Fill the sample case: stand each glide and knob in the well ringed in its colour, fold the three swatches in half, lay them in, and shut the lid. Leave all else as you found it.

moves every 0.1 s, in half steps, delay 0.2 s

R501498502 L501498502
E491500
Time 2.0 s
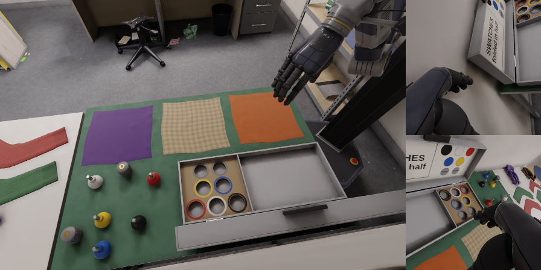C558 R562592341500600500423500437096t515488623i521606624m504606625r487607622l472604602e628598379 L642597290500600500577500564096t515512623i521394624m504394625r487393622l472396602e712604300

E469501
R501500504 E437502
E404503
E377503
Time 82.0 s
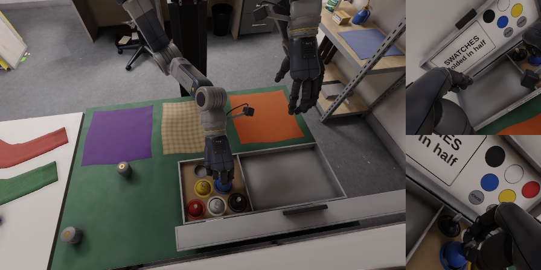C558 R515642300505596471514471405003t515536624i524554625m506554626r490543557l478541552e467616405 L555597342500600500486500599096t515512623i521394624m504394625r487393622l472396602e583604408

R498508502
R498508502
R498508502
R498508502
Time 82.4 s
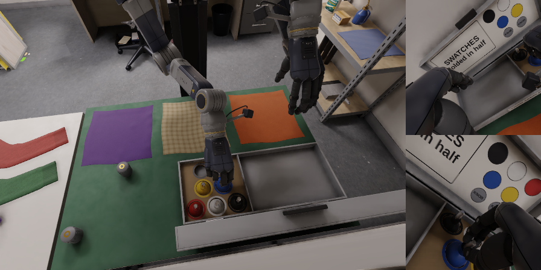C558 R515644300505596471514471405003t515536624i524554625m506554626r490543557l478541552e467616405 L555597342500600500486500599096t515512623i521394624m504394625r487393622l472396602e583604408

R498508500
R498506500
hold
hold
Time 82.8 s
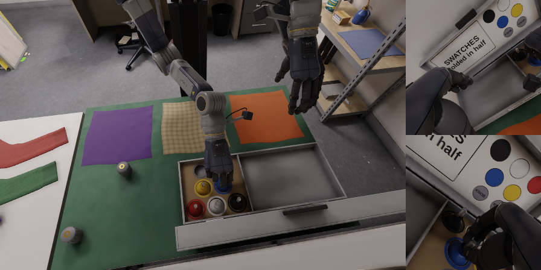C558 R515646300505596471514471405003t515537624i524554625m506554626r490543557l478541552e467616405 L555597342500600500486500599096t515512623i521394624m504394625r487393622l472396602e583604408

Rt500503499i499498499m500498499
Rt500499500i500499500m500499500
Rt500498500i500501500m500501500
Rt500497500i500503500m500503500
Rt500496500i500504500m500504500
Rt500492500i500509500m500511499r500499502l500499502
Rt500492500i500512499m500514498r500498503l501498503
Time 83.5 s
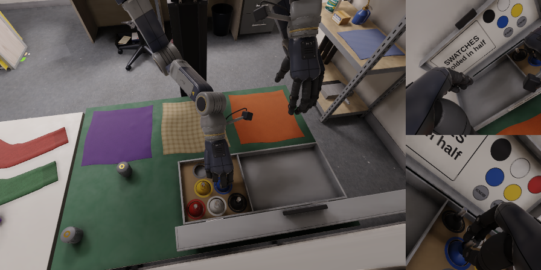C558 R515646300505596471514471405008t515534624i524557625m506557626r490543557l478541552e467616405 L555597342500600500486500599096t515512623i521394624m504394625r487393622l472396602e583604408

Ri500509500m500509499r500499503l500498505
Ri500504500m500503500r500497504
Rl500500503
Ri499499500m500499500r500499503
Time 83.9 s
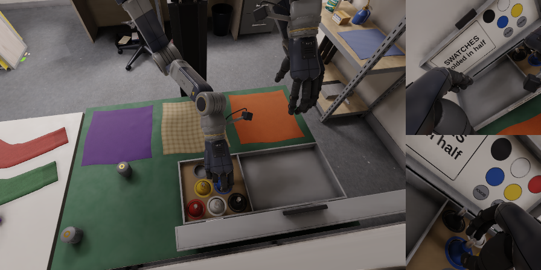C558 R515646300505596471514471405028t515526624i524569625m506569625r490541561l479539556e467616405 L555597342500600500486500599096t515512623i521394624m504394625r487393622l472396602e583604408

Rl501500502
hold
Rr500501501
Rr500501501
R497488504t500491500i500509500m500509500r500501501
R497470504t500484500i500517500m500516500r500500501
